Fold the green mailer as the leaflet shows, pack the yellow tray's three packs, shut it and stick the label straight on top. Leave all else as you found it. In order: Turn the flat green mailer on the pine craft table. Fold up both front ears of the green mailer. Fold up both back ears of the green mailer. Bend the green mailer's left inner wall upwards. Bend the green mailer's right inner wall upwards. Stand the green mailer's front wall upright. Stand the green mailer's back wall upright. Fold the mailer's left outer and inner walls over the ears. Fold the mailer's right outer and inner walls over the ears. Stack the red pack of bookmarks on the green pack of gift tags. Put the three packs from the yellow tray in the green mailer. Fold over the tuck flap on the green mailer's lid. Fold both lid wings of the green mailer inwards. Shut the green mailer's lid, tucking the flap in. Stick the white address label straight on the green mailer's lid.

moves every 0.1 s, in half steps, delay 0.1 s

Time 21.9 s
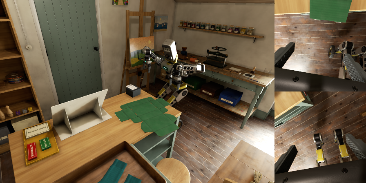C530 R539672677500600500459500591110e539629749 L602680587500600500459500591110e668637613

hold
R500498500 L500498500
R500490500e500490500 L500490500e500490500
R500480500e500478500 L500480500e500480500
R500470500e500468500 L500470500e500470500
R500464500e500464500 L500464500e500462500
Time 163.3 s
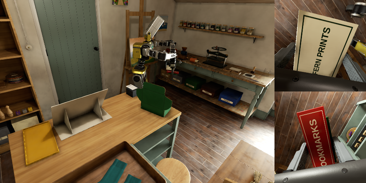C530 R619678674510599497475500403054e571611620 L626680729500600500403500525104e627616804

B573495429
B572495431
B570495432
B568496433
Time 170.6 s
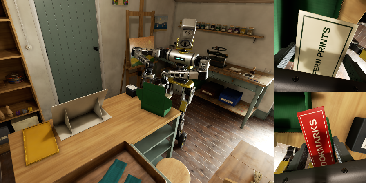C530 R535679588497599490405500531054e504612657 L564685552500600500558499582104e631621533

R491502497500466500500 L458560481498498501500e464528525
R492502498500466500500 L478574489e479536519
R490502500500466500500 L489582495e485544517
R489504498500466500500 L497584499e491544516
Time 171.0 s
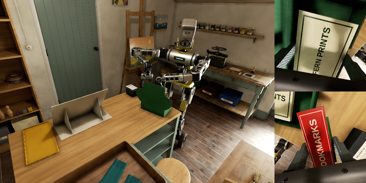C530 R533680587499599490400500509054e504612658 L557696549500600500556500583104e626626536

R489504498500466500500 L500580500e496540515
R490504500500466500500 L500566500e491534516
R490502500500466500500 L500550500
R489502498500466500500 L500528500
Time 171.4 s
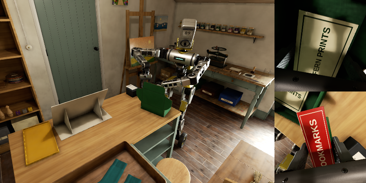C530 R530681587502599490402500480054e504613659 L556714549500600500556500583104e624636541

R491504497498466501500 L500510500500500500506
R491504497498466501500e499496503
R490504500500468500500
R494500499500480500500
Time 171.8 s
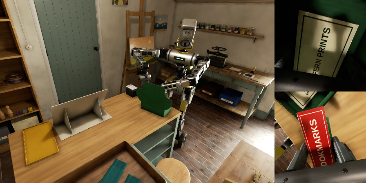C530 R528682587504599490409500459054e504613659 L556717549500600500556500583110e623637541

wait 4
R500500500
hold
hold
R501502494500488500500 L500454500
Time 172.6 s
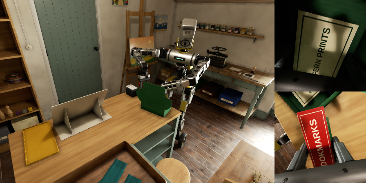C530 R528682586505599490413500451054e504613659 L556717549500600500556500583110e623637541

R504502488501474502500 L503408501
R505502487501470502500 L508388497
R505504487500470500500 L515394494e524440471
R505504487500470500500 L538408484e544444465
